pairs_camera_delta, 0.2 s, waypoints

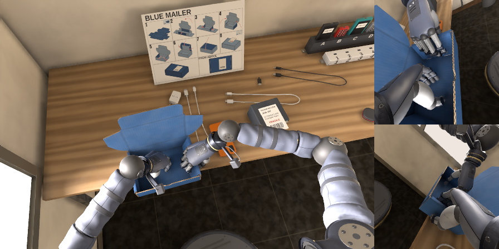R 34 161 977, -5 51 86, -94 27 -21, 24, tips 16 34 123, 21 73 125, 4 73 125, -13 71 122, -28 71 109. L -103 185 976, -11 56 82, -67 57 -47, 47, tips 15 -16 125, 21 -78 125, 4 -78 125, -12 -78 121, -28 -80 109. Base. Camera 1777, -1 -45 -89

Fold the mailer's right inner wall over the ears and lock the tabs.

R: position x=+0 y=-3 z=-1 rotation rx=-2.1 ry=+0.0 rz=+0.0 grip=-16 thumb thumb_x=+0 thumb_y=+5 thumb_z=-1 index index_x=+0 index_y=-6 index_z=-1 middle middle_x=+0 middle_y=-3 middle_z=+0 ring ring_x=+0 ring_y=-2 ring_z=+0 little little_x=+0 little_y=-1 little_z=+0 | L: position x=-4 y=+9 z=+11 rotation rx=-1.6 ry=-1.4 rz=+0.6 grip=+5 thumb thumb_x=+0 thumb_y=+0 thumb_z=+0 index index_x=+0 index_y=-10 index_z=+1 middle middle_x=+0 middle_y=+0 middle_z=+0 little little_x=+0 little_y=+0 little_z=+0 | base forward=+0 left=+0 turn_left=+0.0
